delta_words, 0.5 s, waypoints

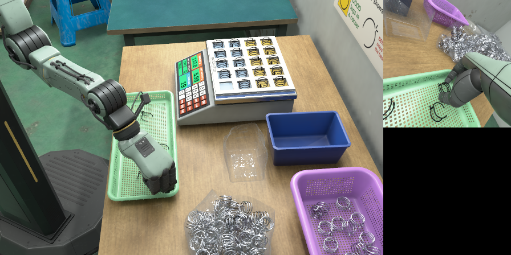R -111 799 594, 0 100 0, 73 0 -69, 15, tips 20 33 149, 20 80 150, 8 52 89, -13 48 80. Base. Camera 822, -3 71 70, 100 4 0

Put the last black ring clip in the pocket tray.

R right 0 tipaway 0 close 15t501506498i501492498m500500496r500500496 B500500500
